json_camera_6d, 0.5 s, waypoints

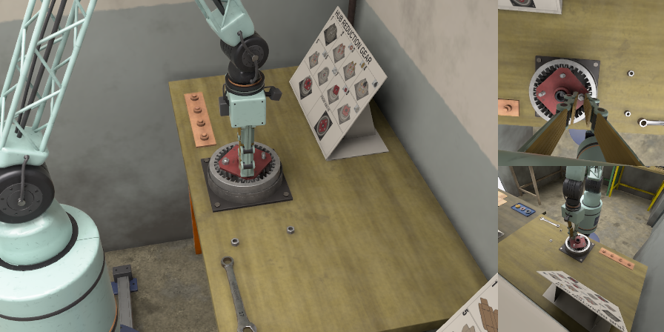R -7 -2 1605, 1 76 65, 14 64 -76, 16. Camera 1938, -1 -76 -65
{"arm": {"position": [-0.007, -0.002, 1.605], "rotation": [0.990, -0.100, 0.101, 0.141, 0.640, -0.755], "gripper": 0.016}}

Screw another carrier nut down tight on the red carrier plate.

{"arm": {"position": [-0.007, -0.002, 1.603], "rotation": [0.972, -0.161, 0.173, 0.236, 0.627, -0.742], "gripper": 0.031}}
